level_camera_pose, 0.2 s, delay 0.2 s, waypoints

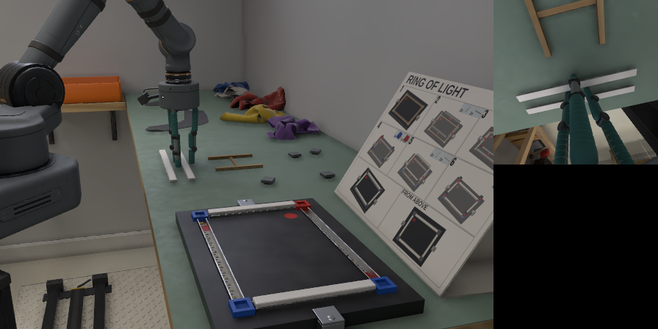R -167 362 1200, 0 100 1, 71 0 -70, 35. Base. Camera 381, 0 30 95, 100 0 0
R458591550500600501571500430035 B500500500

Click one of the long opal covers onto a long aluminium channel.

R458591550500600501571500430019
